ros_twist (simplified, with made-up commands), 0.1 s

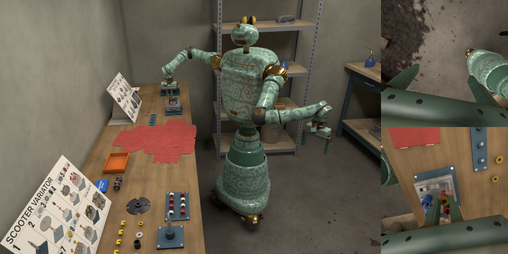R 354 -467 114, 2 1 -100, 82 -57 1, 20. L 155 573 83, 0 0 -100, 0 -100 0, 110. Base. Camera 1354 1134 832, -53 -72 -46, -79 61 -4

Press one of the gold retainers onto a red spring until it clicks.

right_twist: {linear: {x: 0.000, y: 0.000, z: 0.000}, angular: {x: 0.00, y: 0.00, z: 0.00}}
right_gripper: {position: 0.035}
left_twist: {linear: {x: 0.000, y: 0.000, z: 0.000}, angular: {x: 0.00, y: 0.00, z: 0.00}}
left_gripper: {position: 0.110}
cmd_vel: {linear: {x: 0.000, y: 0.000}, angular: {z: 0.00}}
